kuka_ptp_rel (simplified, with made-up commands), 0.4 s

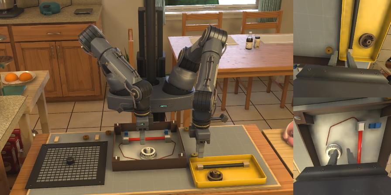R joints -6 54 23 86 -45 59 -44, 511 -40 827, 0 0 -100, -100 -6 0, 28. L joints -2 55 2 68 -25 60 -70, 601 186 823, 1 0 -100, 100 6 1, 28. Torso joints 466. Base. Camera 1688 1 1592, -90 -2 -44, -1 100 -2

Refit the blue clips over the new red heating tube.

R: PTP_REL {A1 3.53, A2 -8.86, A3 -1.03, A4 16.42, A5 -1.37, A6 -7.47, A7 3.30}
L: PTP_REL {A1 -8.11, A2 -10.24, A3 -1.09, A4 23.22, A5 -1.66, A6 -9.54, A7 12.70}
